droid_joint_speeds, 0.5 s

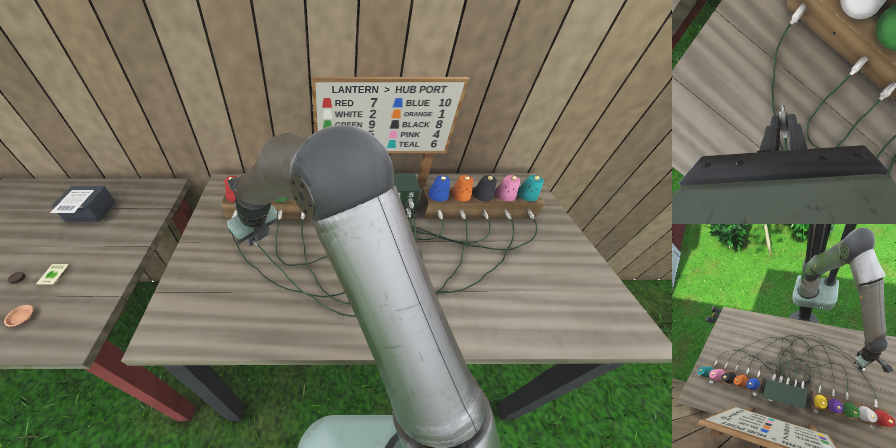R joints -35 36 2 96 5 29 -12, 537 374 109, 24 24 -94, 70 -71 0, 12. Torso joints 490. Base. Head 0 46. Camera 13 150 703, 70 0 -72, 0 -100 0

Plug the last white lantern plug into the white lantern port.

[-0.25, 0.35, -0.39, -0.55, 0.02, 0.23, 0.74, 1.00, 0.000, 0.000, 0.000, 0.000, 0.00, 0.00]
